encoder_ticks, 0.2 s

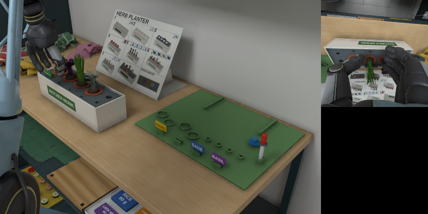R joints -8 26 26 101 -26 46 -17, 692 305 197, 22 -1 -97, 42 90 9, 55, tips 0 -40 176, 30 38 178, 0 38 178, -30 38 178. Torso joints 503. Base. Camera -190 -374 662, 81 27 -51, 31 -95 0
1955,2349,2346,3197,1757,2577,1854,55,0,-40,176,30,38,178,0,38,178,-30,38,178,503,0,0,2048

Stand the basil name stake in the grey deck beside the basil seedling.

2010,2300,2352,3270,1780,2550,1806,55,0,-40,176,30,38,178,0,38,178,-30,37,178,503,0,0,2048
